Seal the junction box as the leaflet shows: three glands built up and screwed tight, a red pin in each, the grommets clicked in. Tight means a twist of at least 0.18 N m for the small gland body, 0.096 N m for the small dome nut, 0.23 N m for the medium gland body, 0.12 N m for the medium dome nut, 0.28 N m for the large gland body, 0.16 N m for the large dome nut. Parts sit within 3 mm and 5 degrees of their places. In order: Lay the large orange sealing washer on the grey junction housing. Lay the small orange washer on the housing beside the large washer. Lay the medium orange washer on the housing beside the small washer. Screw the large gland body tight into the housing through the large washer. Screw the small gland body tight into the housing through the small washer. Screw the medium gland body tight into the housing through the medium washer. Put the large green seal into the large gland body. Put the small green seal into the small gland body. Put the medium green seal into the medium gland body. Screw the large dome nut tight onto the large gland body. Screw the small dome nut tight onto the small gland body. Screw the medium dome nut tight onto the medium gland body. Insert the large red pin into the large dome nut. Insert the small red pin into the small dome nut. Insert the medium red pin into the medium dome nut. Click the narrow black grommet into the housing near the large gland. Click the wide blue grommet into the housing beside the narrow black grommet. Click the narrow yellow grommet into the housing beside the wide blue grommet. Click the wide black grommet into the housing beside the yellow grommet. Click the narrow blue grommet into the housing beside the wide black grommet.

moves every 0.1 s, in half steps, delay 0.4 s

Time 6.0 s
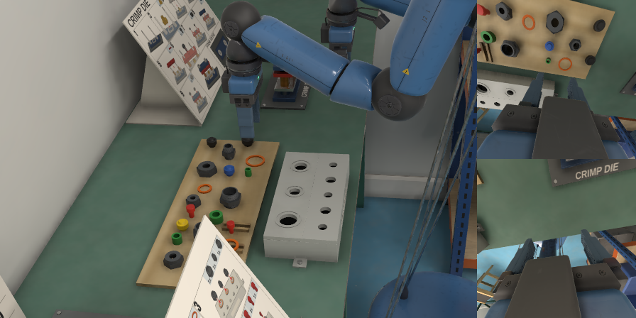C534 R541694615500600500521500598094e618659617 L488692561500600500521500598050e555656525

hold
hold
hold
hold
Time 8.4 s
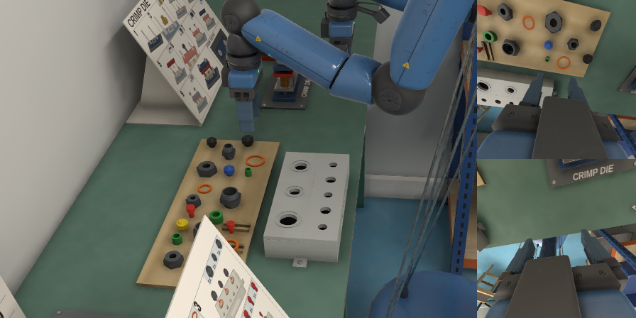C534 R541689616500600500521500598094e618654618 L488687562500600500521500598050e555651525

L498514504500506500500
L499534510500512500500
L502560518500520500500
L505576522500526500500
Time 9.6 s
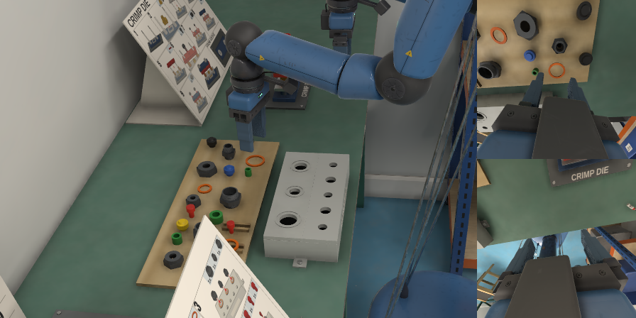C534 R542686616500600500521500598094e618652618 L489705568500600500548500588050e557649526

hold
hold
L500514500
L500528500
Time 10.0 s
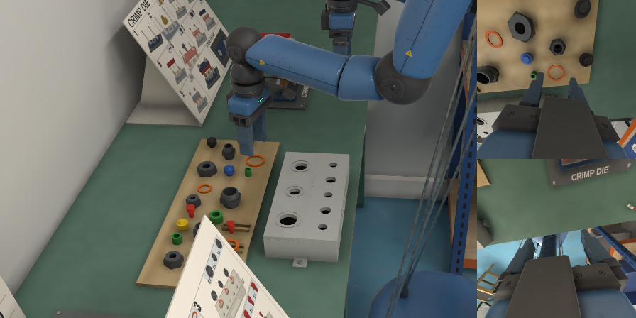C534 R542686616500600500521500598094e618652618 L489707568500600500549500587050e557649526

L500534500
L500532500
L500522500
L500512500
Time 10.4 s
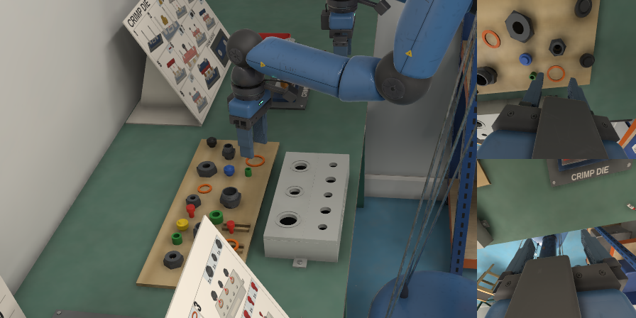C534 R542686616500600500521500598094e618652618 L489710568500600500549500587050e557649526

L500506500
hold
hold
L500498500500500500488
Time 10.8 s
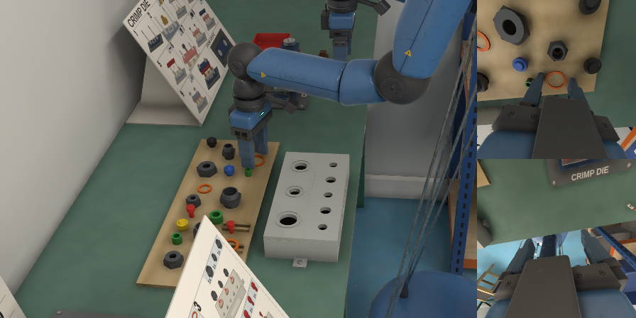C534 R542686616500600500521500598094e618652618 L489716568500600500549500587050e556649526

hold
hold
hold
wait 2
L500500500500500500496
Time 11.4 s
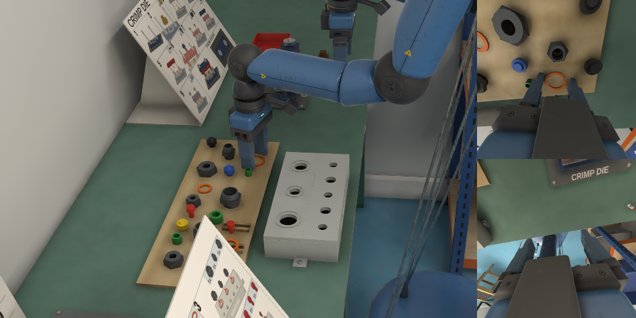C534 R542686616500600500521500598094e618652618 L489716568500600500549500587041e556649526

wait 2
L502488500
L502474498
L502454498
L503438490
L510440450
L519454409
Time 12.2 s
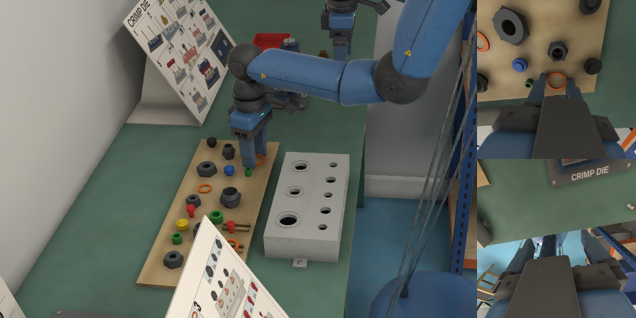C534 R542686616500600500521500598094e618652618 L489714568500600500549500587041e557649526

L526472386
L527488376
L527494372
L529496372
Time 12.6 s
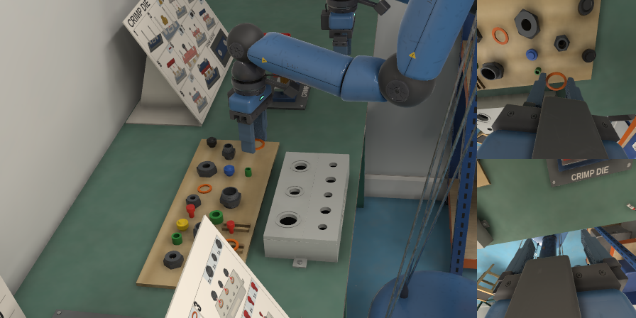C534 R542687616500600500521500598094e618652618 L490702560500600501549500587041e562651521

L529496374
L528496380
L522500399
L517504421
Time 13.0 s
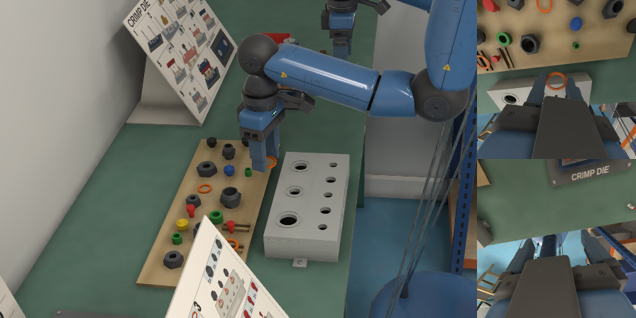C534 R542686615500600500521500598094e618652618 L496698533500600501549499587041e574653513

L512508448
L507510473
L503510488
L502508496
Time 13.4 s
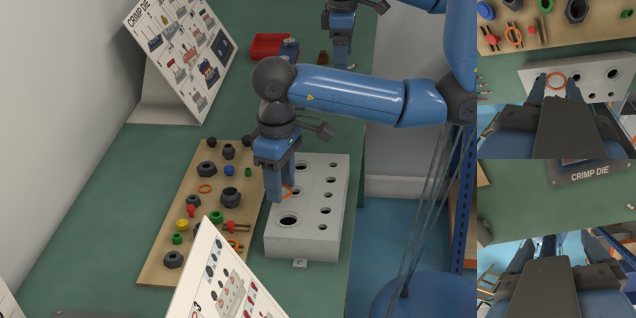C534 R542686616500600500521500598094e618652618 L502698509500600501549499587041e581653512

hold
hold
L500500500
hold
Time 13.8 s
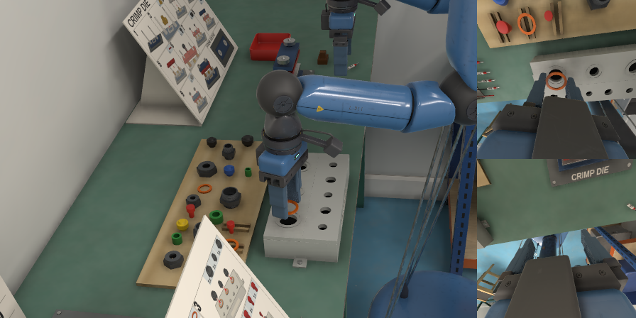C534 R542686616500600500521500598094e618652618 L503700503500600500549500587041e581653512

L500502500
L500512500
L500520500
L500514500
L502506500
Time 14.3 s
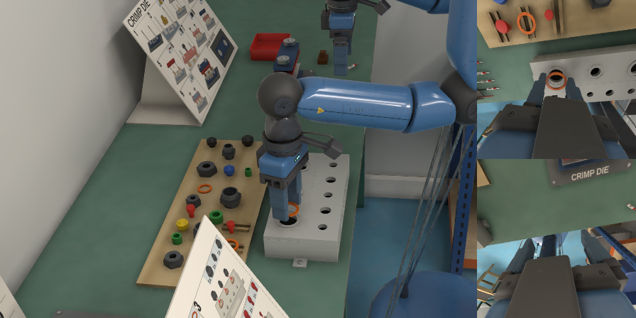C534 R542686615500600500521500598094e618652618 L503700503500600500549500587041e582653512

L500504500
L500506500
L500506500
L500506500
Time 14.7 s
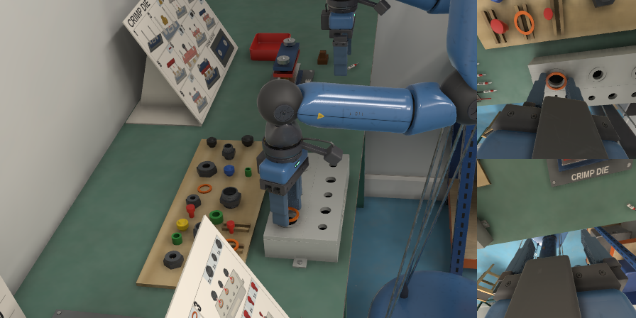C534 R542686615500600500521500598094e618652618 L503704503500600500549500587041e582653512

L500504500
L500502500
hold
hold
